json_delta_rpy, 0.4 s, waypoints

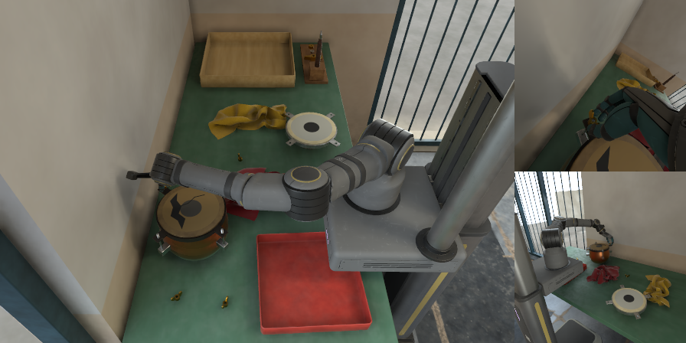R 609 -41 163, 30 -2 -95, -6 -100 0, 16, tips 12 25 105, 18 53 106, 3 53 105. Base. Camera 338 648 945, 1 -69 -73, -100 -2 0

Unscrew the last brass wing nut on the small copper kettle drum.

{"arm": {"position": {"x": 1.3, "y": -2.9, "z": -0.7}, "rotation": {"roll": 0.6, "pitch": 10.4, "yaw": 52.8}, "thumb": {"thumb_x": 0.1, "thumb_y": -0.1, "thumb_z": 0.0}, "index": {"index_x": -0.2, "index_y": 0.6, "index_z": -0.9}, "middle": {"middle_x": 0.0, "middle_y": -0.1, "middle_z": 0.0}}, "base": {"forward": 0.0, "left": -0.2, "turn_left": 0.0}}
